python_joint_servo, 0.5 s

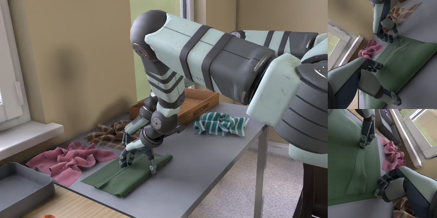R joints 97 9 39 57 10 -19 -66, 648 -57 753, 1 -2 -100, 65 76 0, 14, tips 13 26 104, 18 53 105, 3 53 105, -10 53 102. L joints 112 0 39 97 42 23 5, 546 45 763, 4 1 -100, -100 0 -4, 81, tips 12 10 103, 17 -86 105, 3 -90 106, -11 -90 103. Torso joints 645. Base. Camera 13 657 1223, 55 -77 -33, -82 -57 -4
right.servo_j([1.695, 0.158, 0.686, 0.996, 0.169, -0.337, -1.152])
right.gripper.move(0.014)
right.move_thumb(0.013, 0.026, 0.104)
right.move_index(0.018, 0.053, 0.105)
right.move_middle(0.003, 0.053, 0.105)
right.move_ring(-0.010, 0.053, 0.102)
left.servo_j([1.954, -0.004, 0.683, 1.695, 0.724, 0.402, 0.089])
left.gripper.move(0.081)
left.move_thumb(0.012, 0.010, 0.103)
left.move_index(0.017, -0.086, 0.105)
left.move_middle(0.003, -0.090, 0.106)
left.move_ring(-0.011, -0.090, 0.103)
torso.move(0.645)
base.move(0.000, 0.000, 0.000)

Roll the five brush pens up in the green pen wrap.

right.gripper.move(0.004)
right.move_thumb(0.014, 0.033, 0.102)
right.move_index(0.018, 0.049, 0.104)
right.move_middle(0.003, 0.051, 0.104)
right.move_ring(-0.010, 0.048, 0.102)
left.servo_j([1.927, -0.013, 0.672, 1.677, 0.714, 0.417, 0.088])
left.move_thumb(0.012, 0.011, 0.103)
left.move_index(0.018, -0.090, 0.104)
left.move_middle(0.003, -0.090, 0.105)
